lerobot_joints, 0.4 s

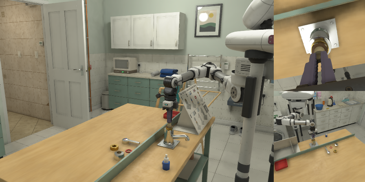R joints 28 101 -90 129 -81 83 -107, 541 222 969, 0 0 -100, 45 -89 0, 8. Torso joints 682. Base. Camera -361 1059 1407, 81 -55 -21, -56 -83 0
{"j1.pos": 28.5, "j2.pos": 101.1, "j3.pos": -90.3, "j4.pos": 128.6, "j5.pos": -81.2, "j6.pos": 82.7, "j7.pos": -106.9, "grip.pos": 7, "t1.pos": 682.1, "forward.pos": 0.0, "left.pos": 0.0, "turn_left.pos": 0.0}

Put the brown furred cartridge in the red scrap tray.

{"j1.pos": 29.5, "j2.pos": 103.8, "j3.pos": -84.5, "j4.pos": 127.3, "j5.pos": -75.5, "j6.pos": 85.8, "j7.pos": -108.0, "grip.pos": 0, "t1.pos": 682.1, "forward.pos": -0.1, "left.pos": 0.2, "turn_left.pos": 0.0}
